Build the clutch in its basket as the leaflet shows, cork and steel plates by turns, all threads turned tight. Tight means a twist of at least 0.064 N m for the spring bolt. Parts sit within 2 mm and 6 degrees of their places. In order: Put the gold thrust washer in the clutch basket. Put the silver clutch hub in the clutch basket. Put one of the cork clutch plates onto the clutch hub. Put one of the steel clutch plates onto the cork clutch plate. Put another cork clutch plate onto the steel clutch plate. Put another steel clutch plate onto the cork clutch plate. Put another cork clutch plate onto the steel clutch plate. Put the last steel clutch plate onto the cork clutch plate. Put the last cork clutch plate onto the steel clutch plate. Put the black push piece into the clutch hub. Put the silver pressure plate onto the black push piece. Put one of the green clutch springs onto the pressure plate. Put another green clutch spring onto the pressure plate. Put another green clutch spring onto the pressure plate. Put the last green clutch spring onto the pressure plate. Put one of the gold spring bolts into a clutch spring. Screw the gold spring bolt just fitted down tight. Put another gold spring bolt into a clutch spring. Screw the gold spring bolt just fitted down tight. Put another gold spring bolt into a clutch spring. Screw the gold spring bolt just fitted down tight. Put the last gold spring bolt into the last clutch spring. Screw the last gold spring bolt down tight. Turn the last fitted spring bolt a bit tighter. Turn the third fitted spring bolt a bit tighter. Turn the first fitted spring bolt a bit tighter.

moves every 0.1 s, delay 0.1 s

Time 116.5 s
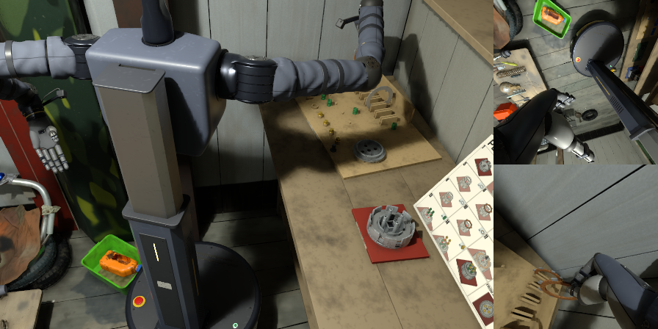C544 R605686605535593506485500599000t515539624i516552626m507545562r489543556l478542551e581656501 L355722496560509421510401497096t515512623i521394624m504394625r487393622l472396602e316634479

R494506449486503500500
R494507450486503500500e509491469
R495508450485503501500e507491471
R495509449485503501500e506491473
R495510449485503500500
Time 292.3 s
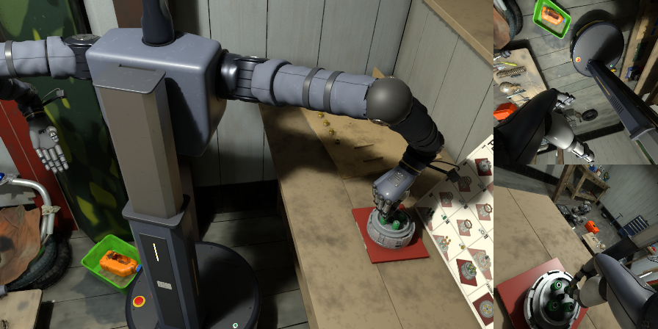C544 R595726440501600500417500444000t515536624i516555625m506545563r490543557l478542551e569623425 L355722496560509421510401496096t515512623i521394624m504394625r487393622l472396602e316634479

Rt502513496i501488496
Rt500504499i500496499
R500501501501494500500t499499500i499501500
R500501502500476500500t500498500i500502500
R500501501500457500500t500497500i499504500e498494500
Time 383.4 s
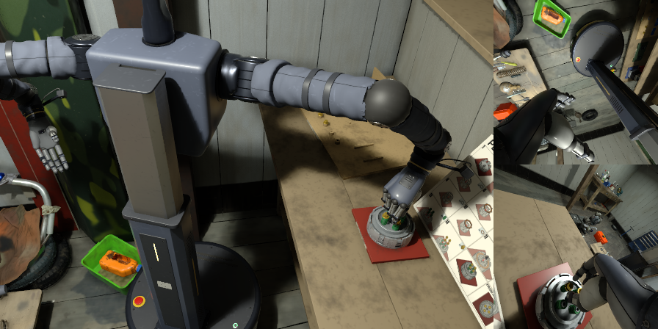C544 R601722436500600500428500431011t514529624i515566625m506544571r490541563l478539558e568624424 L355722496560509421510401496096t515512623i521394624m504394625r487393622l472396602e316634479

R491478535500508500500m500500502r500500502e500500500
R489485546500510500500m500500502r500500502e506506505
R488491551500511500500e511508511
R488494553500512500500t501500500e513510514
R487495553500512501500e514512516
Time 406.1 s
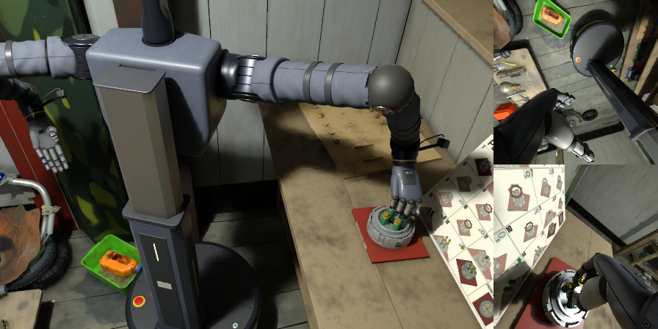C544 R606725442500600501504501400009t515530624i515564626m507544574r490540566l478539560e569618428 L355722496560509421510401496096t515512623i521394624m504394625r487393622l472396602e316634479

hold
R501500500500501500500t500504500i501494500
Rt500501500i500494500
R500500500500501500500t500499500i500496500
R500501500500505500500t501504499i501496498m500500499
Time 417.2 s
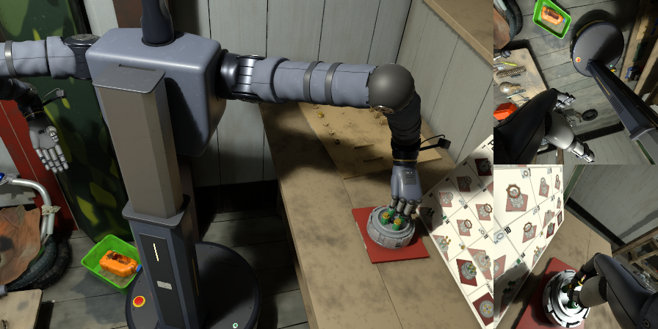C544 R606726442500600500500500400002t515533625i516557626m507543574r490540566l479540559e570619429 L355722496560509421510401496096t515512623i521394624m504394625r487393622l472396602e316634479

R500501500500543500500t501511497i501492497m500500497r500500497l500500497
R500501500500552500500t502512497i501491497m500500497r500500497
R500500500500554500500t503512497m500500497r500500497l500500498e507516504
R500500500501553500500t504513496i502489496m500500497r500500497l500501498
R500501500501553500500
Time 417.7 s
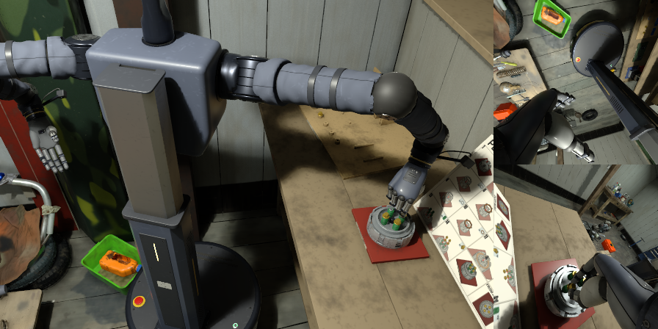C544 R606726442501600500424500435001t513535624i516557626m507544569r490540561l479540555e574627431 L355722496560509421510401497096t515512623i521394624m504394625r487393622l472396602e316634479

R500501500500554500500i502488496m500500497r500501497l501501498
R501500500500554500500e497508492
R501500499500553500500m500500497r500501498l500501498
R501501499501553499500
R501501499500554499500e482499476
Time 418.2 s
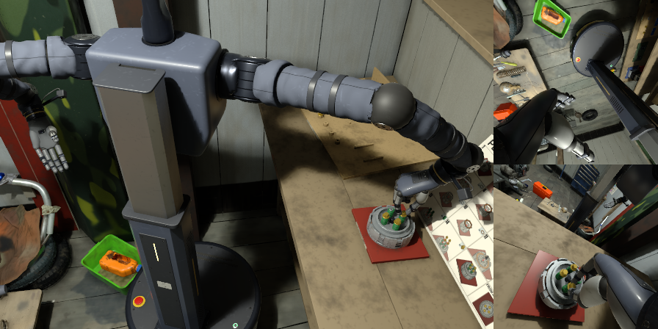C544 R606726442500600499402500522000t514535624i516557626m507544565r490541558l479541553e573629428 L355722496560509421510401496096t515512623i521394624m504394625r487393622l472396602e316634479

R501500499500554500500t504512497m500501498r499501499l500500499
R501500499500553499500
R501501498500554499500
R500501498500554499500
R500500498500550499500e469485478
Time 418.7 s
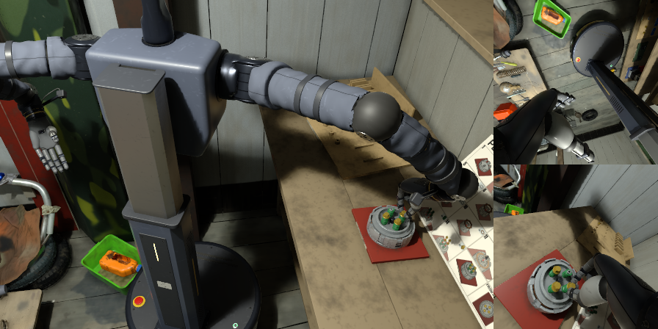C544 R607726443499600499479500598001t515535625i516557626m507545563r490542557l478542551e558624413 L355722496560509421510401496096t515512623i521394624m504394625r487393622l472396602e316634479

R500500498500531499500
hold
hold
R500500499500500500500
hold
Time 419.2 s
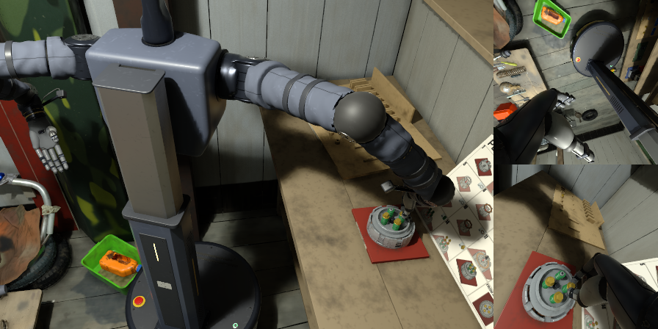C544 R607726442499600500517500599001t515535625i516557626m507545562r490542557l478542551e552621409 L355722496560509421510401496096t515512623i521394624m504394625r487393622l472396602e316634479

Rt501509497i501491497r500501499
R500501499499499500500t501503499i501497499
R500501499499495500500t500499500i500501500r500499500
R500500499500478499500t500498500i500502500r500499500
R500501500500461500500t500496500i499502500
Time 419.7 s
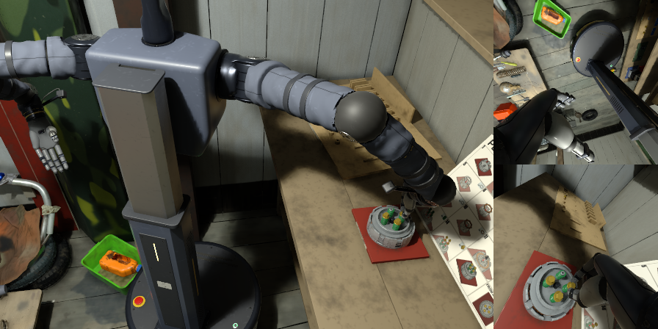C544 R607726442500600499509501600003t515534625i516560626m507545562r490542556l478542551e553622410 L355722496560509421510401496096t515512623i521394624m504394625r487393622l472396602e316634479

R500502500500453500500t500495500i499503499
R500501500500452500500i499504499m500499505r500499502l500498504e526514521
R499500500499452500500i500504499m500499504r500499506l500499503
R499500501499452500500i500502500m500499507l501498506
R499500501499453501500i500499500l501499504e521508523
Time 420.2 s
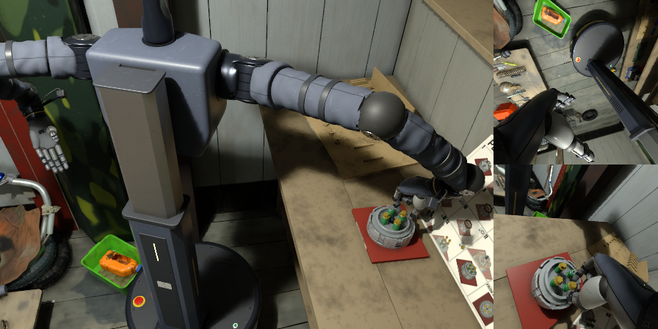C544 R606726442501600500422501562010t515529625i515565625m507543567r490541561l478540555e568629422 L355722496560509421510401496096t515512623i521394624m504394625r487393622l472396602e316634479

R500500501499453501500r500500502l501499504
R501500500500452500500m499500502r500500502
R500500500500452500500t500501500m499500502r500500502
R499500500499452500500m500500502r500500502l500500501e504497507
R499500501499452500500m500500502r500500502
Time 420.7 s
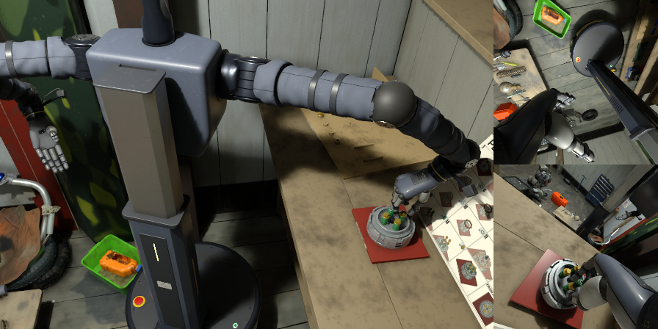C544 R606726442500600500403500475009t515530625i515564625m506543572r490540565l479539559e574628430 L355722496560509421510401496096t515512623i521394624m504394625r487393622l472396602e316634479

R500500501500453500500m500500502
R500500500500453500500m500501502
R500500500500452499500e495489496
R500500500500452499500
R501500500500453500500
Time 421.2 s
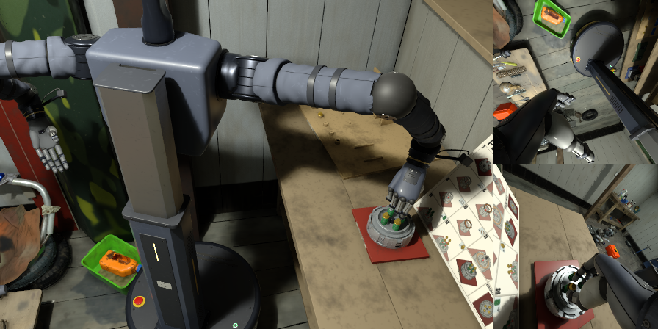C544 R606726442500600501463501407009t515530625i515564625m507544574r490540566l478539560e572622429 L355722496560509421510401496096t515512623i521394624m504394625r487393622l472396602e316634479

R500499499499456500500e491486493
R500499500500473499500
R500500501
hold
hold
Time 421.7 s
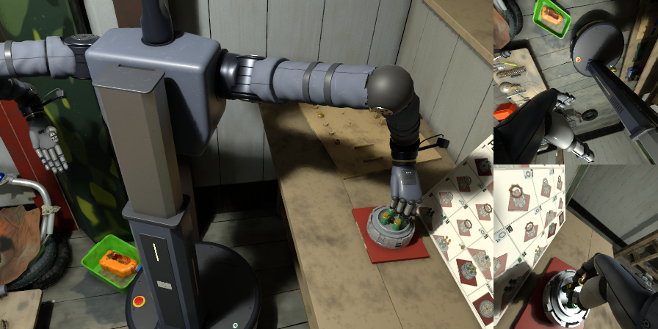C544 R606726442500600501504501400009t515530625i515564625m507544574r490540566l478539560e569618427 L355722496560509421510401496096t515512623i521394624m504394625r487393622l472396602e316634479

hold
R500500500500502500500t500505500i501496500
R500501500500505500500i501495500
R500501500500506500500t500505500i501495500
R500500499499506500500t500500499i500495500
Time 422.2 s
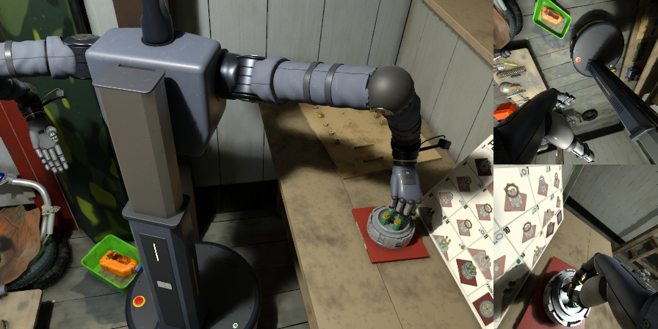C544 R606726442500600501498501400003t515533625i516560626m506544574r490540566l478539560e570619428 L355722496560509421510401496096t515512623i521394624m504394625r487393622l472396602e316634479

R501500499499506500500t500504499i500497499
R500501500500509500500t501509497i501494497m500500498r500500498l500501498
R500501500501526500500i501495498m500500497r500500497l501500497
R500500499500543500500t502509498m500500497r500500497l501500497e507515504
R500500500500550501500t502510497i500494498m500500497r500500497l501500498
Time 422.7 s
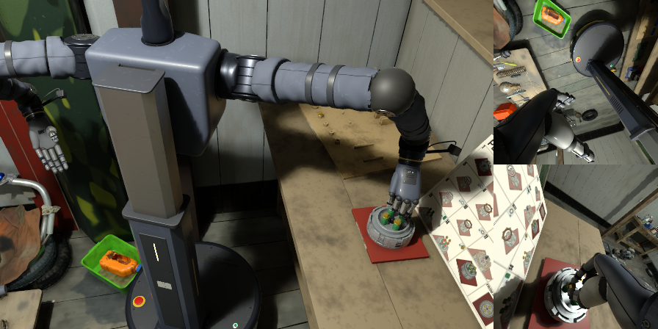C544 R606726442501600500458501409001t514534624i516557625m507544572r490540563l479539557e572623430 L355722496560509421510401496096t515512623i521394624m504394625r487393622l472396602e316634479

R500500500500552501500t503511497i501493498m500500497r500500497l500500498
R500501500500553500500t503512496i501492497m500500497r500500497l500500498
R500500500500553500500i502491497m500500497r500500497l500501498e501511498
R500500500501552500500
R500501499501552500500m500500497r500501498l501501498
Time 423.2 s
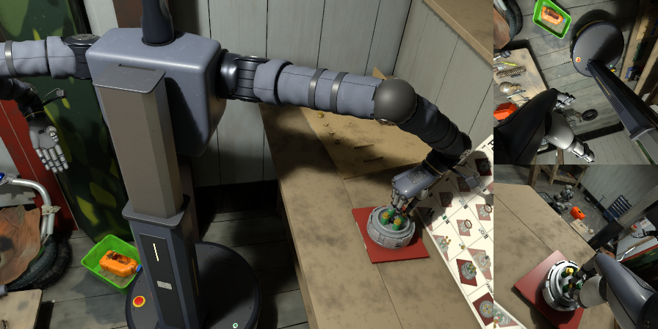C544 R606726442500600500401500487000t514535624i517558625m507544567r490540559l479540554e574629430 L355722496560509421510401497096t515512623i521394624m504394625r487393622l472396602e316634479

R500500499500552500500e491503486
R500500499500552500500m500500497r500501498l500501498
R501500499500552499500
R501500499500552499500e478494474
R500500499500552499500t503511497m500501499r500501499l500501499
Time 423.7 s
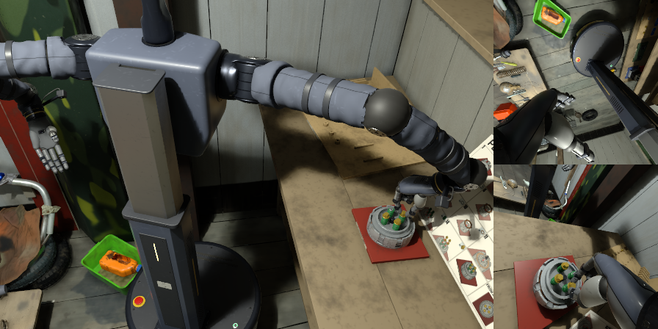C544 R607726442500600499436501577000t514536624i517558625m507544564r490541557l478541551e566628420 L355722496560509421510401496096t515512623i521394624m504394625r487393622l472396602e316634479

R500500499501552499500
R500500499500552499500
R500500499500548500500e470486479
R500500499500530500500
R500500499500510499500
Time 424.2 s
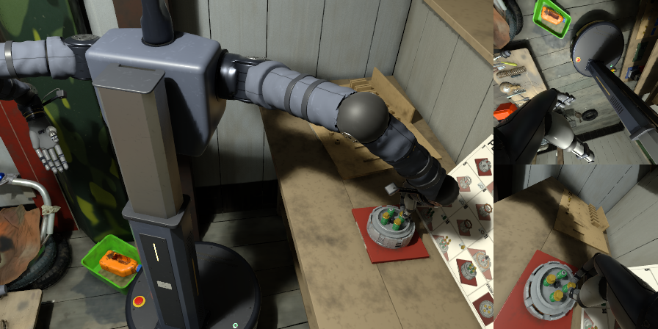C544 R607726442499600500516501599001t515536624i517558625m507545563r490542556l478542551e553622409 L355722496560509421510401496096t515512623i521394624m504394625r487393622l472396602e316634479

hold
hold
Rt502508498i500492498
R500500500500495500500t501503499i500497499
R500500500500478500500t500499500i500501500
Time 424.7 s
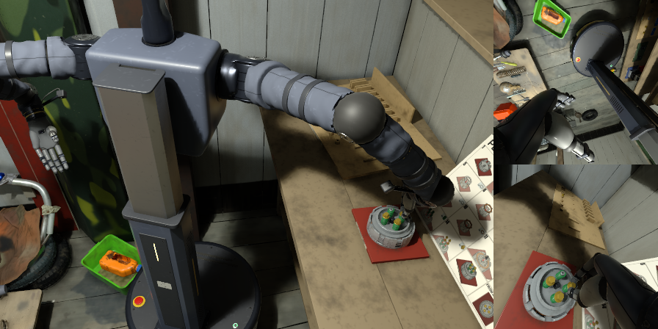C544 R607726442500600500514500599001t515536624i516559625m507545563r490542556l478542551e553622409 L355722496560509421510401496096t515512623i521394624m504394625r487393622l472396602e316634479

R501501500500461500500t500498500i501502500
R501501500500453500500t499496500i500502500
R500501500499452500500i500502500
R499500500499452500500t500498500i500501499
R499500500500452500500i500501499e522509523
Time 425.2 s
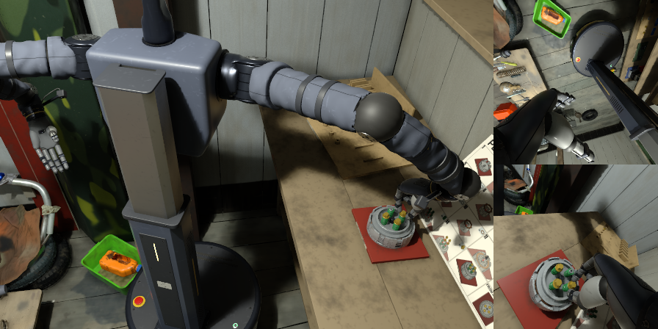C544 R607726442501600500435501576007t515532624i517563625m507545563r490542556l478542551e566628420 L355722496560509421510401496096t515512623i521394624m504394625r487393622l472396602e316634479

R499500500500452501500
R500500501499453500500t500499500m500499505r500500503l500498503
R500501501499453500500t500498500i499500501m500500506r500499504l500499503e511500516
R500500501499452500500m500500506r500498507l501498506
R500500500499452500500i499500500m500500502l500499503
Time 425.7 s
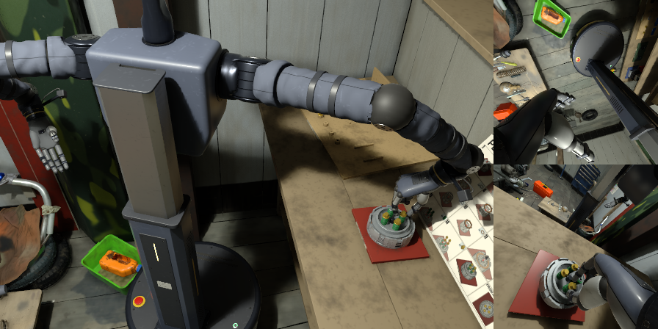C544 R607726442501600500400501493009t515530624i516564626m507545569r490541561l478540555e574629430 L355722496560509421510401497096t515512623i521394624m504394625r487393622l472396602e316634479

R499500500499452500500m499500502r500499504l500500503e502495505
R500500501500452500500m499500502l500500502
R501500500500453500500r500500502
R500500499500453500500m500500502e495489496
R500500499500453500500l500500501
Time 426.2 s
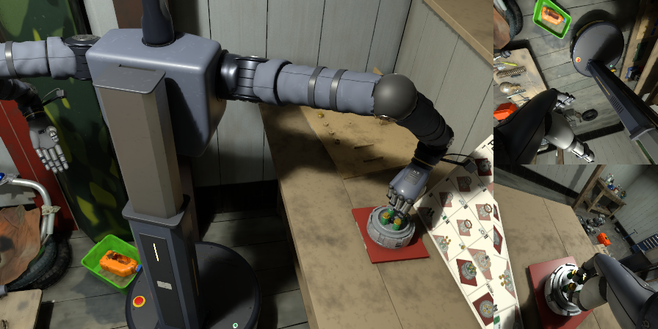C544 R607726442500600500438500421009t515530624i515564625m506545571r490540565l478540558e574625431 L355722496560509421510401496096t515512623i521394624m504394625r487393622l472396602e316634479

R500500500500453499500m500500502
R500499500500456499500e491486493
R500499501500473500500m500499501l501499501
R500500501500491500500m500499501
hold
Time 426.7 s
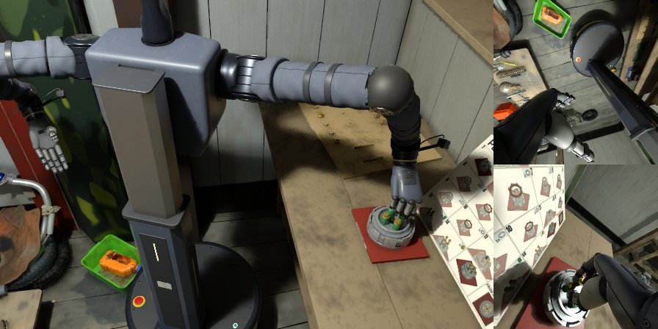C544 R606726442500600501504501400009t515530624i515564625m506544574r490540566l479539560e570619428 L355722496560509421510401496096t515512623i521394624m504394625r487393622l472396602e316634479

hold
hold
R500500499500502499500t500504500i500497500
R500500499500504500500t500505500i500496500
R500500500500504500500i500496500
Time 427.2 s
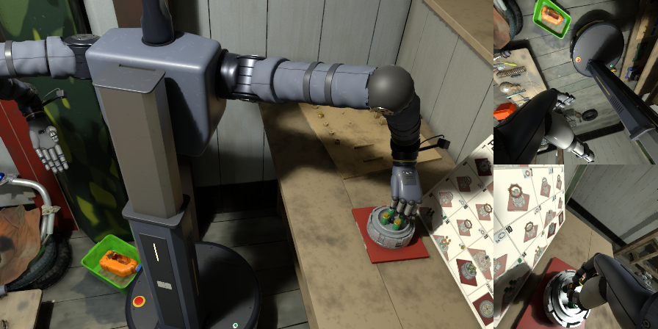C544 R607726442500600501501501400005t515532624i515562625m506543574r490540566l479539560e570619428 L355722496560509421510401496096t515512623i521394624m504394625r487393622l472396602e316634479

R500500500500504500500t500499500i500496500
R500501499500504500500i500496500
R500500499500507500500
R500500500500525500500t501506499i500497499l500500499
R500501501500543500500t501510498i501495498m500500497r500500498l500500498e509516506
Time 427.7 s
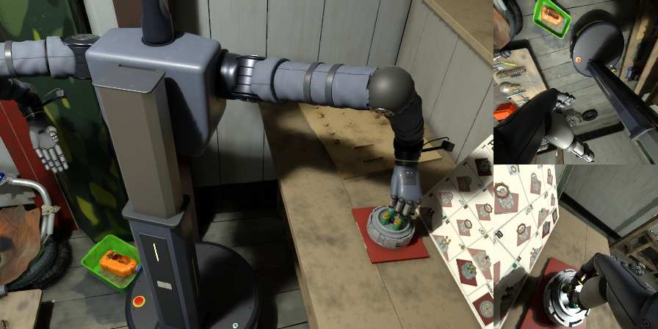C544 R606726442501600501480501402004t515532624i516557625m506543574r490540566l479539560e571621429 L355722496560509421510401496096t515512623i521394624m504394625r487393622l472396602e316634479

R500501501500551501500t501509498r500500497l500500497
R500501500500553501500t502509498i501493498m500500497
R500501500500553500500t502509498i501491497m500500497r500500497l501501497e504513502
R500500500500553500500t503510497i502490496m500500497r500500497
R501501500500553500500t503511497i502489496m500500497l501501498
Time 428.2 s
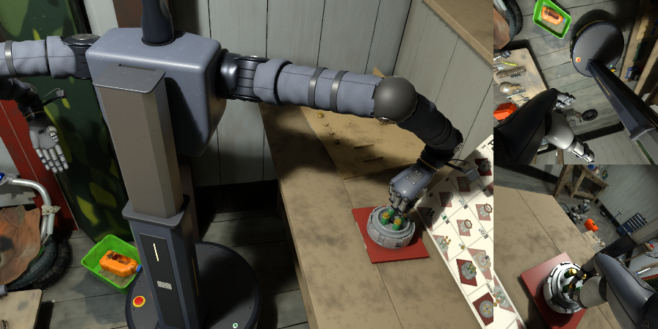C544 R606726442501600500406500465001t514534624i516556625m506544569r491540561l479540555e574628431 L355722496560509421510401496096t515512623i521394624m504394625r487393622l472396602e316634479

R501501500500552500500m500500497r500500497l500500498e496505493
R501500499501552500500t503511497i501490497m500500497l500500498
R501500499501553499500e487502480
R501501499500553499500m500500497r499501498l500501498
R500501499500553500500
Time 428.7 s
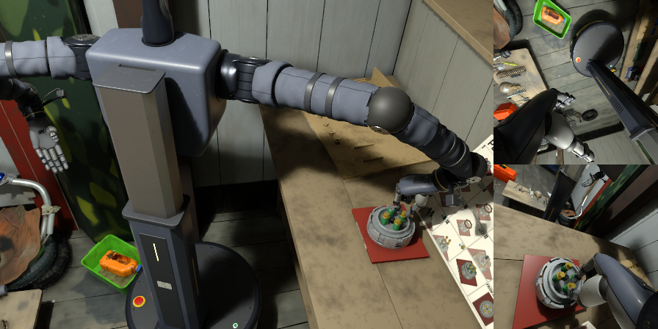C544 R607726442500600499420501561000t515535624i516557625m506544565r490540558l479540552e569629423 L355722496560509421510401496096t515512623i521394624m504394625r487393622l472396602e316634479

R501501499500553500500e473492472
R501501499500553499500m500501498r500501499l500501499
R500501498500553499500
R500500498500550499500
R500500498500531499500t501510497r500502499
